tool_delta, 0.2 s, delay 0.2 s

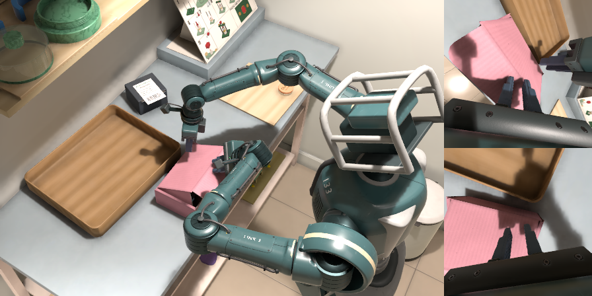R -87 1310 1084, -8 100 -4, 6 4 100, 25. L 3 1280 976, -55 75 37, -7 -48 87, 18. Base. Camera 2290, 1 77 63, 100 -1 0

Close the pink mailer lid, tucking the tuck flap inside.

R474519498508509458509 L487494475481493476506 B500500500
